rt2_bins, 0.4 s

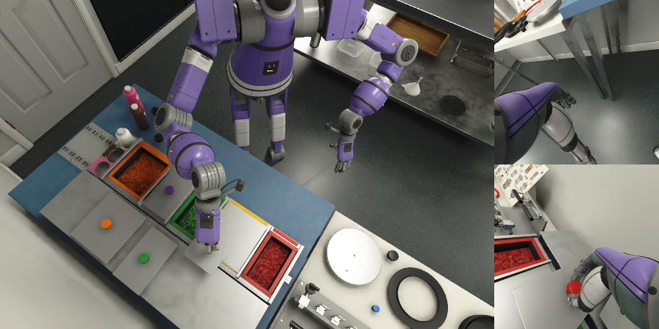R 590 -289 1033, 0 0 -100, 96 -26 0, 22, tips 15 30 124, 24 67 125, 6 67 125, -10 42 56. L 273 279 750, -25 0 -97, -97 1 25, 96, tips 15 12 123, 21 -106 124, 4 -106 125, -13 -107 122. Base. Camera 793 -260 1894, -43 11 -89, 19 98 3

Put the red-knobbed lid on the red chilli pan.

0 163 196 127 128 128 128 236 128 128 128 128 128 128 128 128 128 128 128 128 128 128 128 128 128 128 0 128 128 128 128 128 128 128 128 128 128 128 128 128 128 128
